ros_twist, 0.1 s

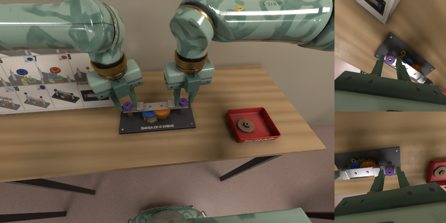R 460 -79 89, 0 0 -100, 13 -99 0, 33. L 458 92 88, 1 0 -100, 41 -91 1, 33. Base. Camera 201 -6 402, 57 -5 -82, -9 -100 0

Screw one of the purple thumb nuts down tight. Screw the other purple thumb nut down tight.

right_twist: {linear: {x: 0.000, y: 0.000, z: 0.000}, angular: {x: -0.02, y: 0.02, z: 2.23}}
right_gripper: {position: 0.033}
left_twist: {linear: {x: 0.000, y: -0.001, z: 0.000}, angular: {x: 0.04, y: 0.00, z: 2.26}}
left_gripper: {position: 0.033}
cmd_vel: {linear: {x: 0.000, y: 0.000}, angular: {z: 0.00}}
